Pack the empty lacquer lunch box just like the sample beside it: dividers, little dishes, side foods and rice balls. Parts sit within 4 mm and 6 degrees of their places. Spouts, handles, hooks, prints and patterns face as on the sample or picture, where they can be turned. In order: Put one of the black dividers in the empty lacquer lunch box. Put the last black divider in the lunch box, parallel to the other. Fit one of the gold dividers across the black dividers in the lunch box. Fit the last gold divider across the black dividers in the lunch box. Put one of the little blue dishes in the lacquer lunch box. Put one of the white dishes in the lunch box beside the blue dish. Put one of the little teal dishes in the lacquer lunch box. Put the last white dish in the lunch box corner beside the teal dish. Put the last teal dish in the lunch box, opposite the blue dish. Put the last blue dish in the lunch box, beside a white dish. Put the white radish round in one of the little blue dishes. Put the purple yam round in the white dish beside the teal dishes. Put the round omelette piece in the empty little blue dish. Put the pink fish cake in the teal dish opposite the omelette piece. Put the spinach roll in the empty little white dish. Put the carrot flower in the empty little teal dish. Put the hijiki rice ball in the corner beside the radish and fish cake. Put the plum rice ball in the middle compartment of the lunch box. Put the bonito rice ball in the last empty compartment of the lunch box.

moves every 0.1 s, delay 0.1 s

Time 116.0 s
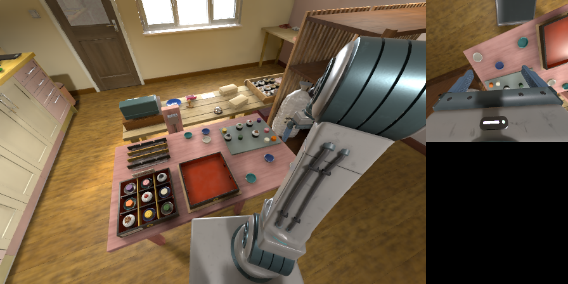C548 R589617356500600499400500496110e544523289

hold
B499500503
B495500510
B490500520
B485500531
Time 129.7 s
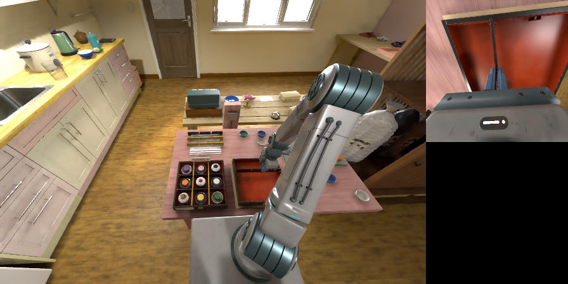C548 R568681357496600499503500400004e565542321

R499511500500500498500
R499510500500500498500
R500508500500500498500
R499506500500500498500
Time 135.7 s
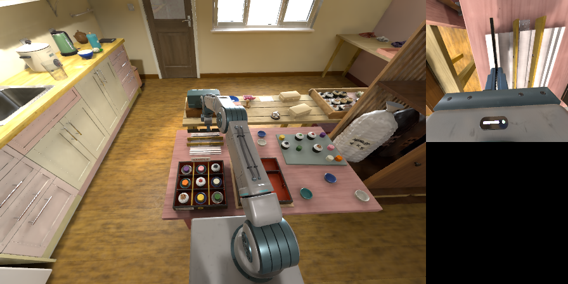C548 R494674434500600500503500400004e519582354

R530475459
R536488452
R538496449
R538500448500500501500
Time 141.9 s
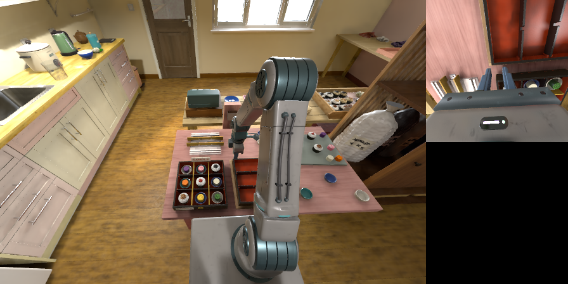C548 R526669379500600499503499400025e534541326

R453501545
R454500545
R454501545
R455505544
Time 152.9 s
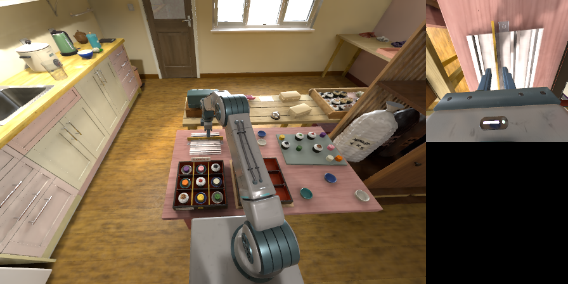C548 R493678423500600500503500400025e515575351

R500522499
R500517500
R501509500
hold
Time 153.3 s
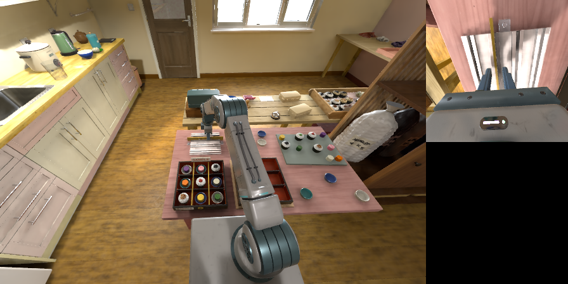C548 R493686423500600499503499400025e515579353

R500500500
R500500500500500500476
hold
hold
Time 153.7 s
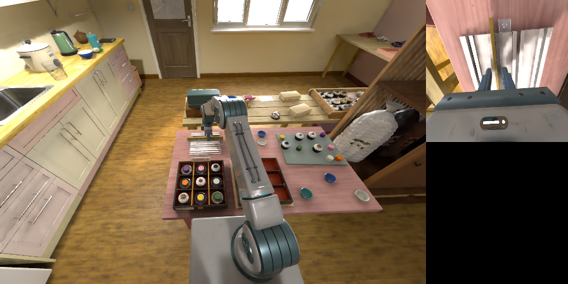C548 R494686423500600499503499400004e515580353

hold
hold
hold
R500486500
R501471499
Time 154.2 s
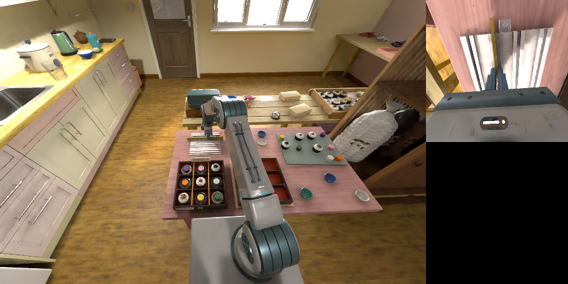C548 R494685423500600499503499400004e515578352

R505457494500501500500
R513454487500503500500
R526463474500510501500
R538477461499517501500
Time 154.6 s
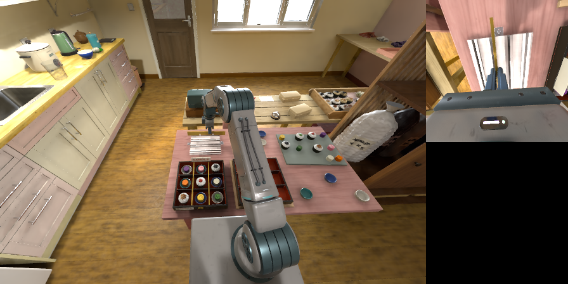C548 R499667417500600500496500400004e519563345

R545490455499524501500
R547497454499529500500
R547500453500531500500
R547500453500531500500e510472473
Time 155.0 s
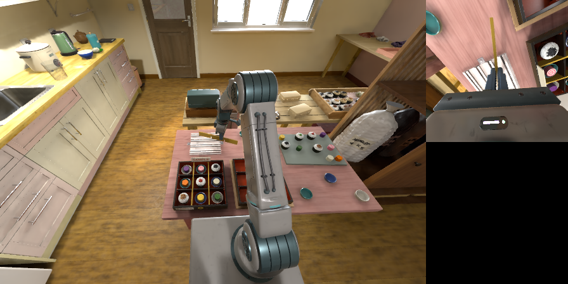C548 R518665398499600501458500409004e526547333

R546500453500531501500
R546500453500531501500
R548499453500531500500
R547499453500531500500
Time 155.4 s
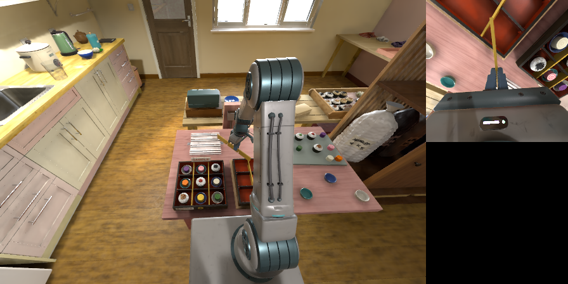C548 R538665377498600502422500438004e532537322

R546500453500531500500
R547500454500531500500
R548500454500529500500
R547502454500525500500
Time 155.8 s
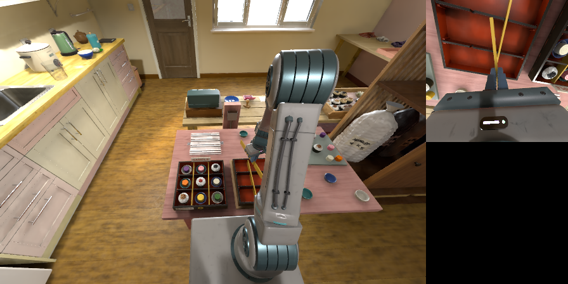C548 R557665357499600504402500478004e539531313

R543509457500518500500
R536518463500511500500
R523523476
R511522489
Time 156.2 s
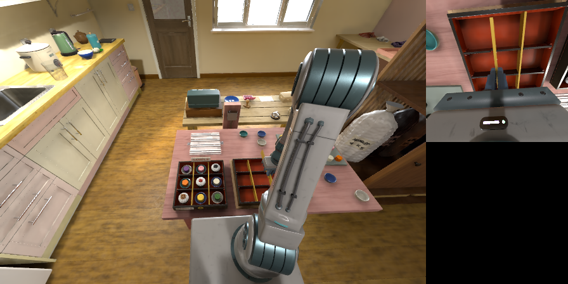C548 R572671342499600504400499497004e550532311

R503513497500500499500
hold
hold
R500500500
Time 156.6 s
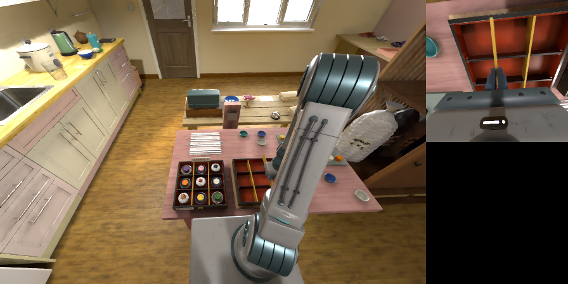C548 R573674341500600504400500497004e553534314

hold
hold
hold
R500504500
R500509499
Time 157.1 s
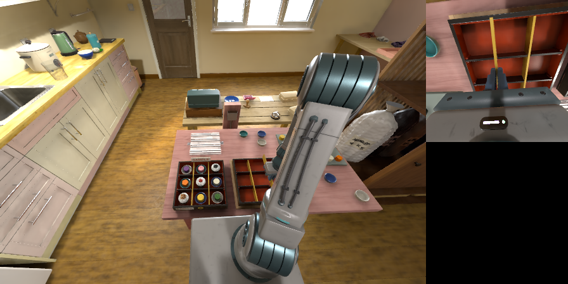C548 R573675341500600504400500497004e553534314

R500510498
R500508498
R500507498
R500509499
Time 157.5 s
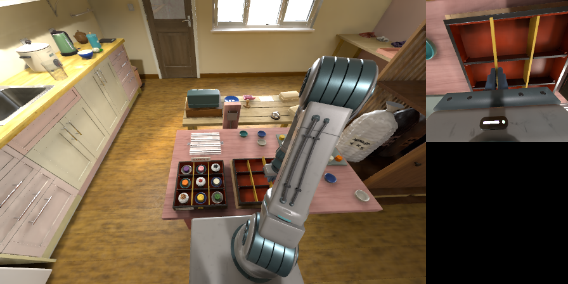C548 R573679341500600504400500497004e557536316

R500511499498501500500
R500511500
R499511500497500500500
R500510500497500500500
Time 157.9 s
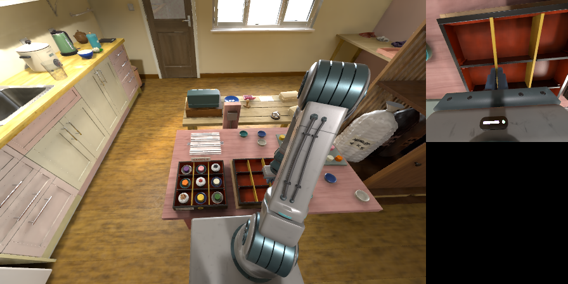C548 R573684341500600502400500498004e558540321

R500509500
R500506500499500500500
R500503500
hold
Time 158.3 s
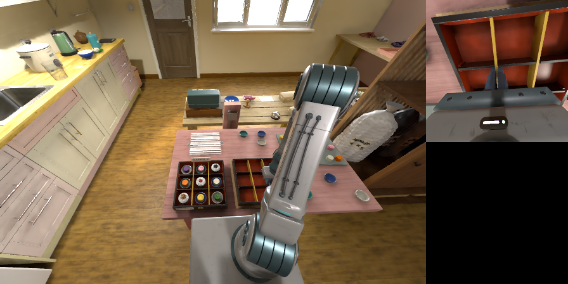C548 R573686341500600500400500498004e558542324

hold
R500502500499500500513
hold
hold
hold
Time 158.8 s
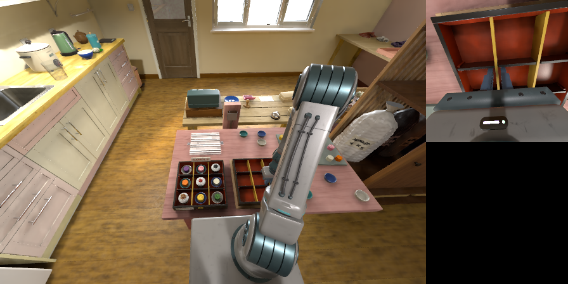C548 R573686341500600499400500498017e558542324

hold
hold
R500488501
R501476504
R502474519
